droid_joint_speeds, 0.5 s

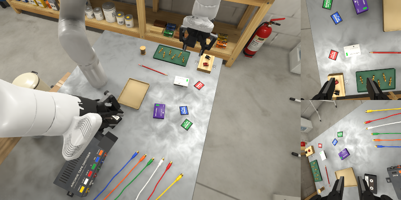R joints 51 23 -3 94 -12 38 124, 371 162 263, 15 45 -88, -16 -87 -47, 26. L joints -50 27 -24 95 12 61 -74, 433 574 200, -1 0 -100, -100 -9 1, 58. Camera 546 94 647, -27 38 -88, 85 53 -3

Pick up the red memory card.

[-0.03, 0.15, -0.22, 0.24, -0.21, -0.82, -0.01, 0.69, -0.06, 0.26, -0.22, 0.00, 0.27, -0.16, 1.01, 0.32]
